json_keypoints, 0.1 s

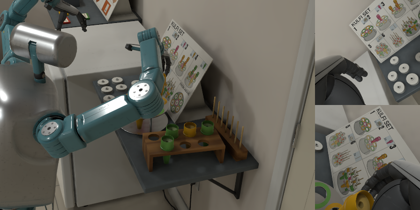R 615 -33 198, 2 -2 -100, 85 53 1, 36, tips 15 21 124, 22 71 125, 4 72 126. L 394 338 274, 0 0 -100, -100 0 0, 96, tips 15 12 123, 21 -106 124, 4 -106 125. Base. Camera -169 -1404 1055, 42 74 -53, 88 -48 3
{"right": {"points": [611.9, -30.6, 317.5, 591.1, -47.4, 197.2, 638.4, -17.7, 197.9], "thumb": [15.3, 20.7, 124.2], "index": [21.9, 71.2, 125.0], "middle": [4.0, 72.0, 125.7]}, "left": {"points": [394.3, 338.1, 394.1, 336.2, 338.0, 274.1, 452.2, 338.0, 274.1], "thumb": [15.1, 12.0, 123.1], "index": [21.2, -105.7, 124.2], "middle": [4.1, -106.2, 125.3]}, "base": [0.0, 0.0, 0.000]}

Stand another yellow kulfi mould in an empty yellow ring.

{"right": {"points": [611.6, -30.4, 286.5, 597.3, -43.5, 166.3, 632.3, -21.7, 166.8], "thumb": [16.4, 40.7, 119.3], "index": [21.0, 59.0, 122.2], "middle": [4.5, 63.7, 123.4]}, "left": {"points": [393.9, 338.2, 394.3, 335.9, 338.1, 274.3, 451.9, 338.1, 274.2]}, "base": [0.1, 0.0, 0.000]}
